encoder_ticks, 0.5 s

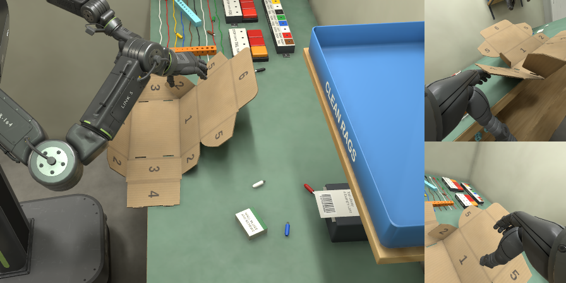R joints 51 46 -43 110 59 -66 33, 558 -134 1077, 7 30 -95, 93 34 17, 61, tips 13 3 105, 18 76 105, 3 77 105, -10 77 102, -23 78 91. L joints 3 59 -30 122 47 -33 26, 437 179 908, 10 -37 -92, -90 36 -24, 81, tips 12 27 94, 18 -105 94, 3 -105 95, -11 -106 92, -25 -101 74. Torso joints 788. Base. Camera 454 -1079 1835, 13 68 -72, 98 -18 0
2629,2570,1558,3301,2714,1302,2423,61,13,3,105,18,76,105,3,77,105,-10,77,102,-23,78,91,2088,2724,1702,3431,2579,1675,2349,81,12,27,94,18,-105,94,3,-105,95,-11,-106,92,-25,-101,74,788,0,0,2048

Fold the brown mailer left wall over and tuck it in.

2852,2294,1530,2769,2696,1262,2389,61,13,2,105,18,76,105,3,77,105,-10,77,102,-23,78,91,2084,2726,1703,3432,2578,1678,2349,81,12,27,93,18,-104,94,3,-105,95,-11,-106,92,-25,-102,73,788,0,0,2048
